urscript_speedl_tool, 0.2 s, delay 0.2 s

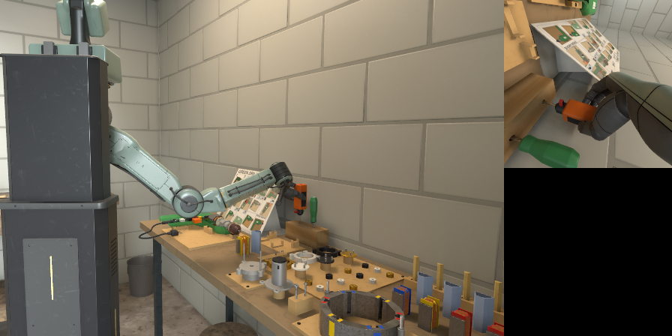R 198 250 1459, 74 46 49, -55 -1 84, 35, tips 18 28 148, 31 82 150, 9 83 150, -13 52 67. Base. Camera 431, 0 9 100, 100 -1 0

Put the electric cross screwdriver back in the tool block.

speedl(in_tool([0.009, -0.001, 0.003, 0.00, 0.00, 0.00]), a=5)
rq_move(210)
set_thumb([0.000, 0.000, 0.000])
set_index([0.000, 0.000, 0.000])
set_middle([0.000, 0.000, 0.000])
set_ring([0.000, 0.000, 0.000])
set_base([0.000, 0.000, 0.00])
